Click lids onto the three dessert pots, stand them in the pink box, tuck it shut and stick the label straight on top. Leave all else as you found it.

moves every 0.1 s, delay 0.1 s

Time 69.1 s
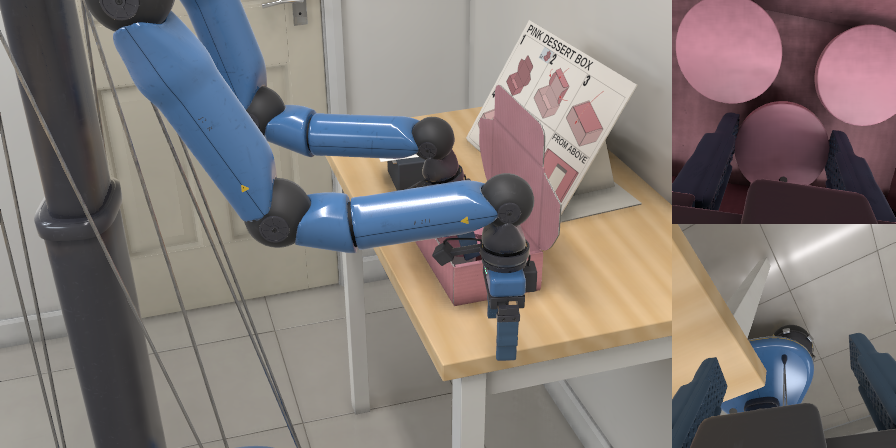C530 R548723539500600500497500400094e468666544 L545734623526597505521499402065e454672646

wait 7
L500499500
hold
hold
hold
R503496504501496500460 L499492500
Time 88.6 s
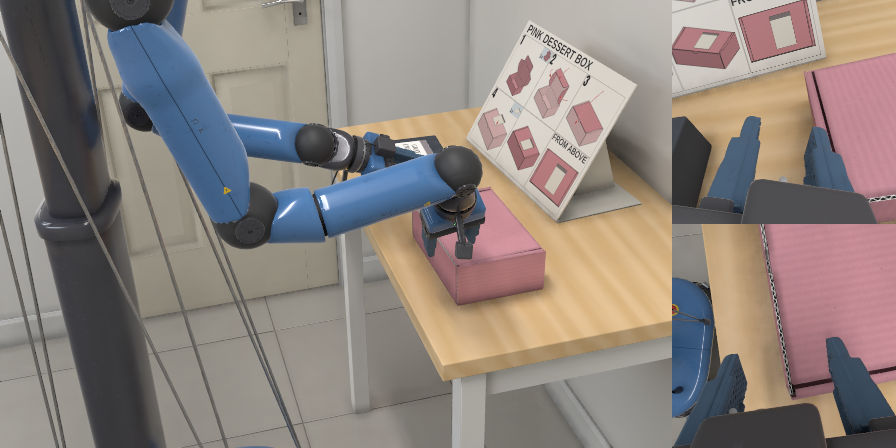C530 R535716597501586552596485522062e456671551 L531712659589541521505537407035e402670658

R500500496 L503500512506504507500
R500500496 L503500512506504508500
R500500496 L504499512507505508500
L504499514507507509500
L503500518507508511500
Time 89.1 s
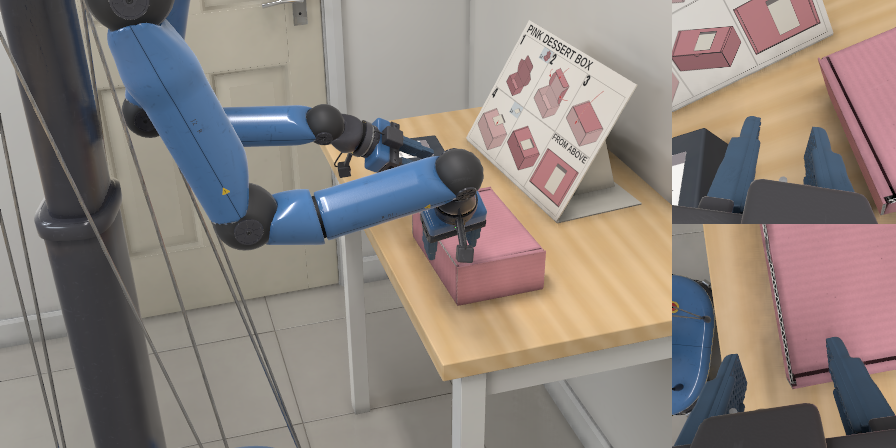C530 R535716595501586552596486522062e456671551 L533712666584551518490548413035e404671653

L503499519508509512500
L503499519508510512500
L500499519506511511500
L496499520505512509500
L494499521506512509500
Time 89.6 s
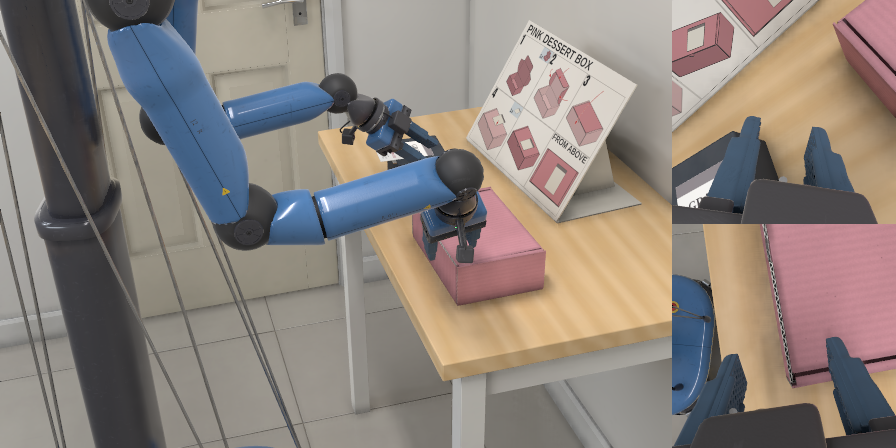C530 R535716595501586552596486522062e456671551 L534712676574566511463554424035e413673649

L493500521506513509500
L490500521505513506500
L487500520504514504500
L485500520504514504500
L483500521505514503500
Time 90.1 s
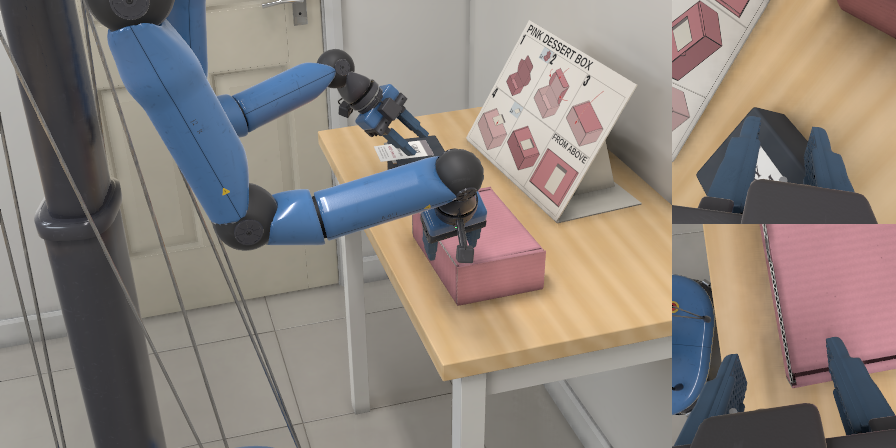C530 R535716595501586552596486522062e456671551 L529712688567574499439554442035e420674647

L474502525507518502500
L463505529508522501500
L460511528509521498500
L463516524510518496500
L472515517508513497500
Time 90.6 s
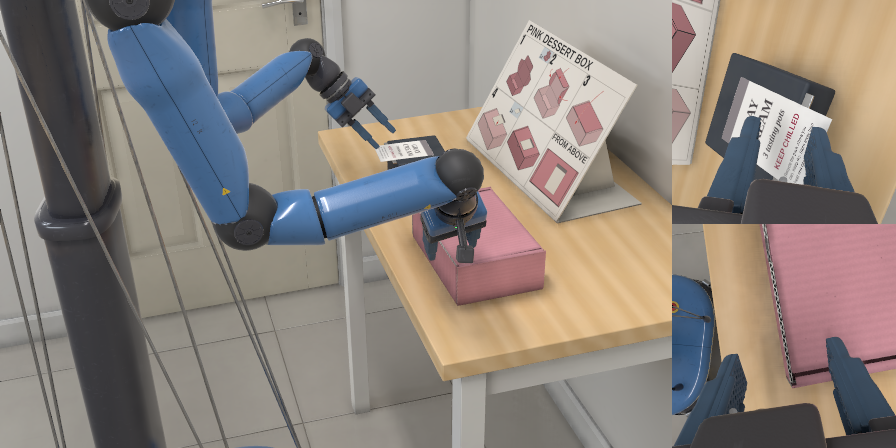C530 R535716595501586552596486522062e456671551 L511715702565575486424561476035e426675646

L483511510506508498500
L492507505503504499500
hold
hold
hold
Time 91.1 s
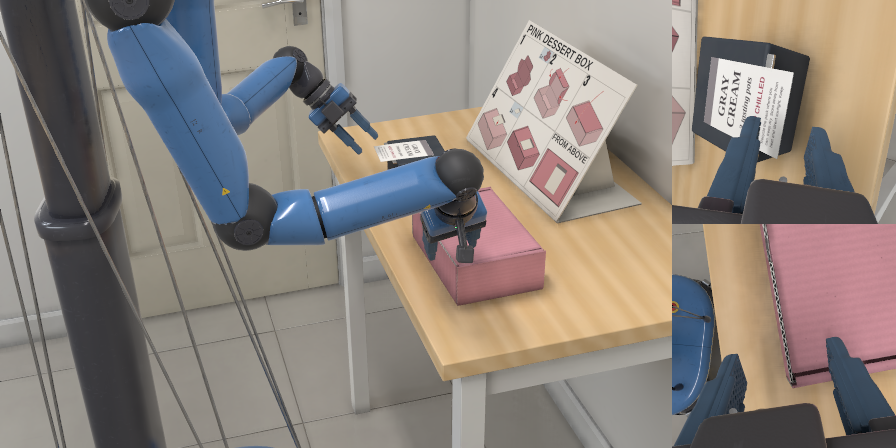C530 R535716595501586552596486522062e456671551 L505719706566574484424564488035e427675646

L504504499
L508509498
L512511498
L514510498500501500500
L514506498
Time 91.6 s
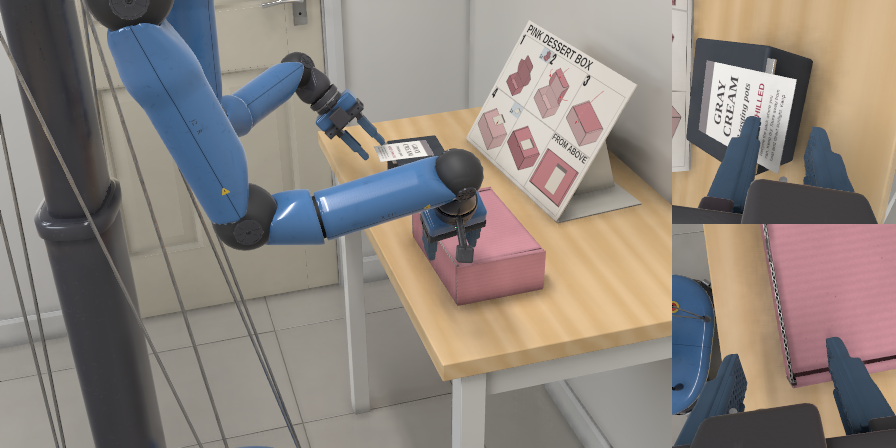C530 R535716595501586552596485522062e456671551 L509723706565574484424564488035e428675647

L513501499
L510495500
L507490500
L505487500
L505487501500500500493
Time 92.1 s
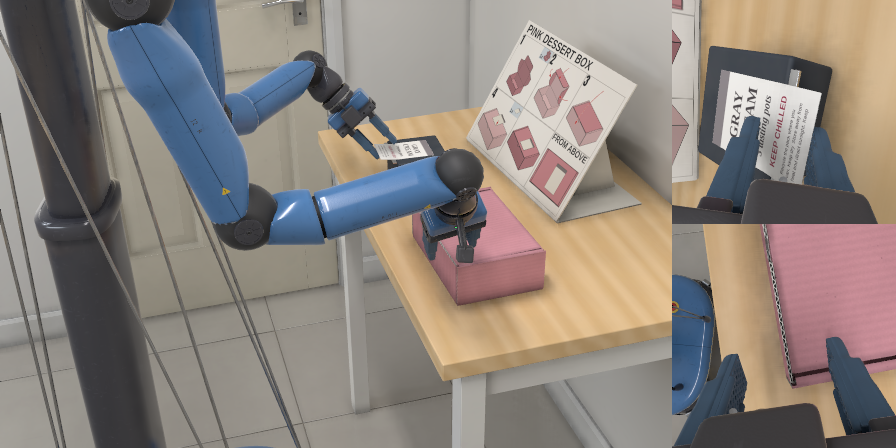C530 R535716595501586552596485522062e456671551 L514722705565574483424564489036e429675650

L506488501
L505491501500500500486
L501496500
L498500500500500500494
L496502499
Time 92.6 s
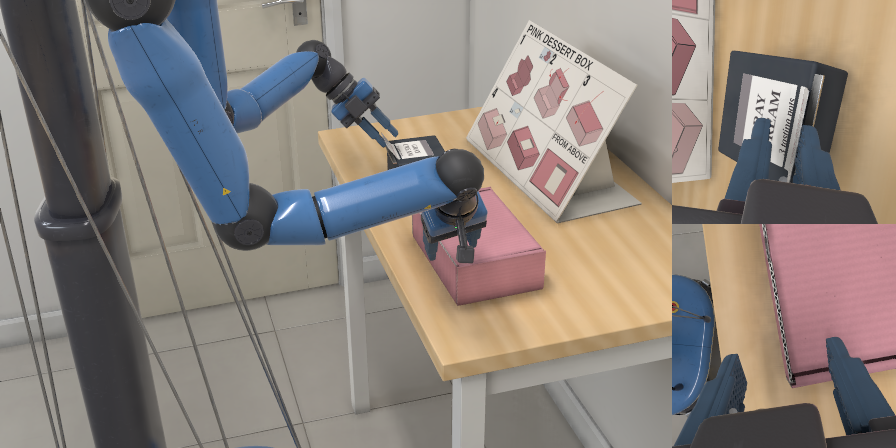C530 R535716595501586552596486522062e456671551 L516717706565574483424564489016e430675652

L496502499500500500493
L497502500
L497502500
L497502499
L497502499
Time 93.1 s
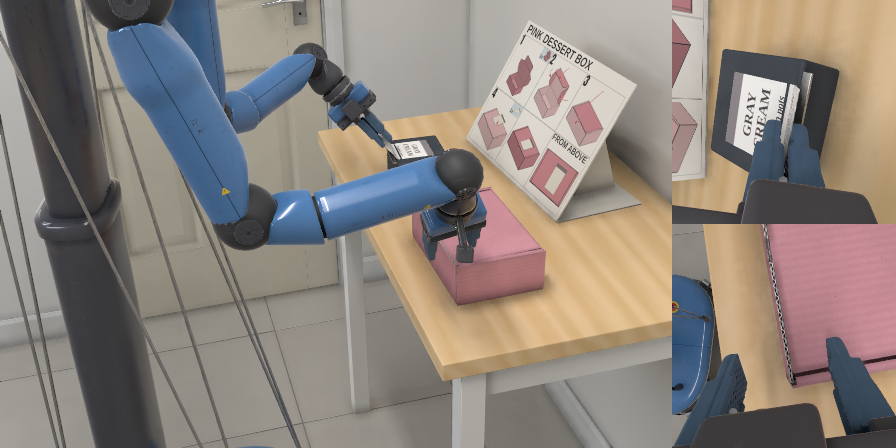C530 R535716595501586552596486522062e456671551 L514718705565574483424564489007e429675651

hold
hold
L500500500500500500493
hold
hold
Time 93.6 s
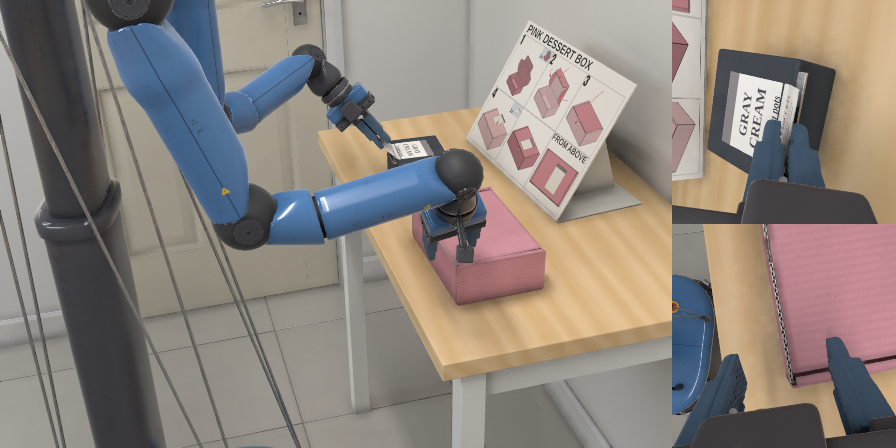C530 R535716595501586552596486522062e456671551 L514719705565574483424564489007e429675650

hold
hold
hold
hold
hold
R505494503500502501460 L500493500
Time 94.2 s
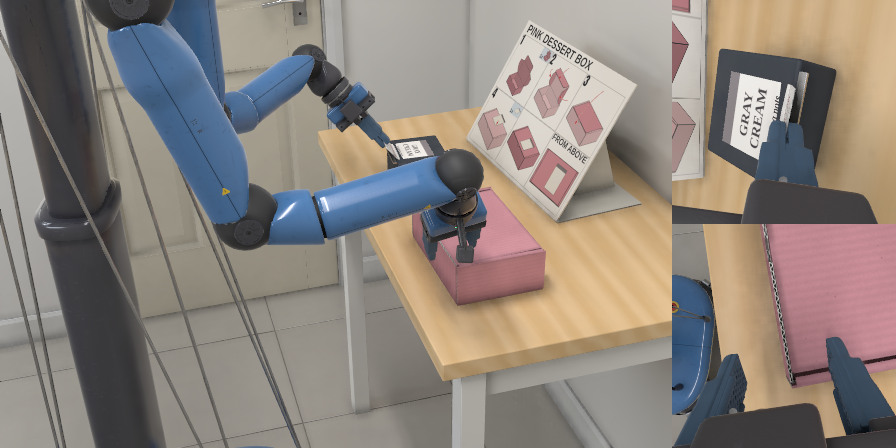C530 R535716595501586552596486522062e456671551 L514719705565574483424564489000e429675650

R512487508499504502460 L501485500
R521479517499507504460 L501480500
R528474525499510506500 L502477501
R531475532498512506460 L503475501
R530481538498513506465 L503472501
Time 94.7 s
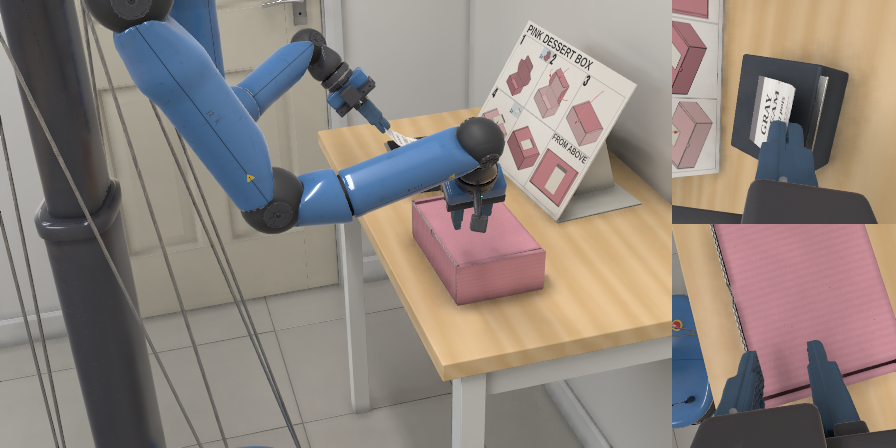C530 R545706604501587550599493510028e466667554 L515709705565574484424564489000e429675651

R529493541498513505500 L504463501500500499500
R527503539498512503500 L507456499501498498500
R519507530498510502500 L517459490505494495500
R512507518499507501500 L527465480510490492500
R505504507 L533474471512487489500
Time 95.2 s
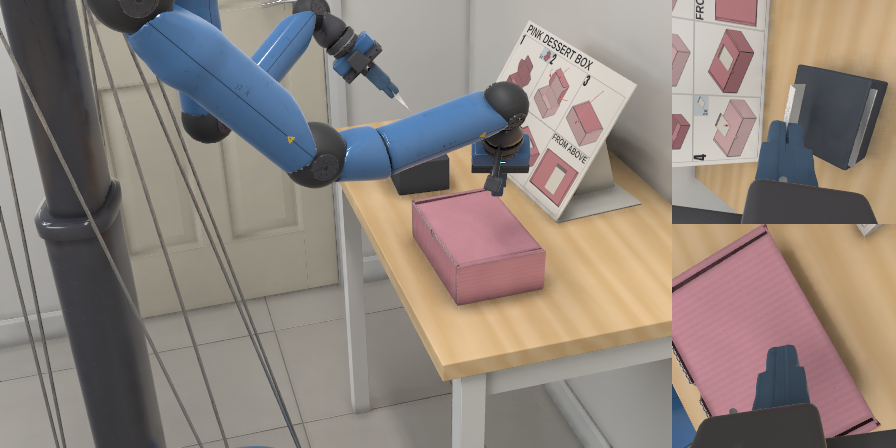C530 R559705623505589546599501488000e481656566 L521689703569572492428568488000e431675652

L534482466511487487500
R499500499500500499500 L529490463510487486500
L523496462509487485500
R500500501 L512503467507490487500
L501510475504495490500
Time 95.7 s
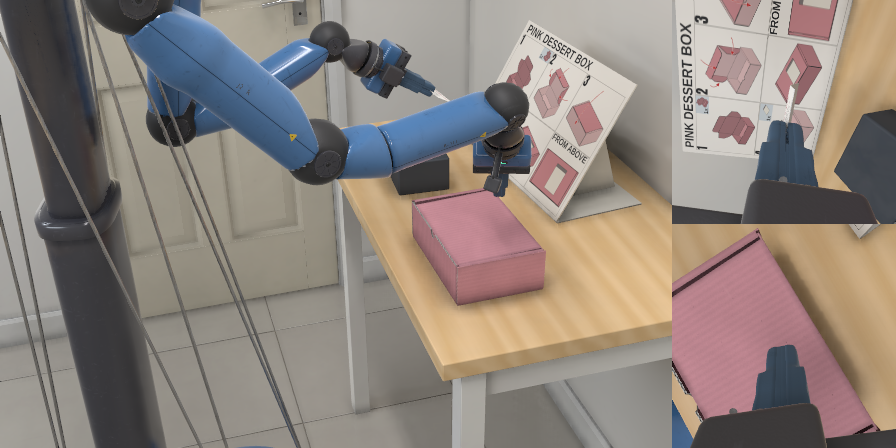C530 R560706624506589546599500487000e482655567 L536682684582552524450585487000e416674648

L496514480503497491500
L495515479503497492500
L492521472503499494500
L488528465503501495500
L488529459504504494500
